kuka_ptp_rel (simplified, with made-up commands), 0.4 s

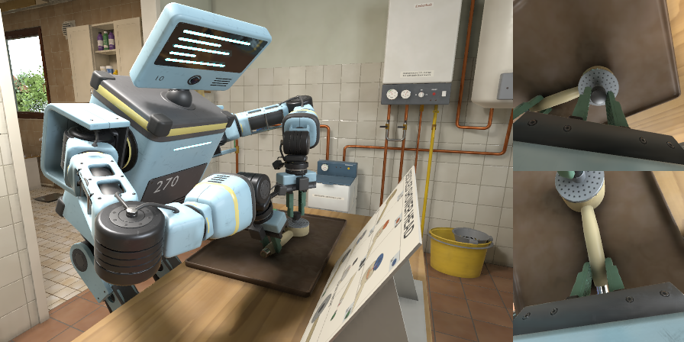R joints 101 33 -84 120 -108 65 3, 415 -3 826, 6 48 -88, 99 -11 0, 24. L joints 139 37 -112 120 -83 74 39, 430 143 876, 1 0 -100, 65 76 1, 27. Torso joints 359. Base. Camera 713 -724 1197, -42 88 -21, 90 43 0

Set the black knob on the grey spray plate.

R: PTP_REL {A1 0.11, A2 0.01, A3 0.06, A4 0.09, A5 0.05, A6 0.08, A7 0.07}
R: GRIP(0.1)
L: PTP_REL {A1 -1.50, A2 0.27, A3 1.98, A4 -0.28, A5 -0.39, A6 1.77, A7 -47.93}
L: GRIP(20.4)
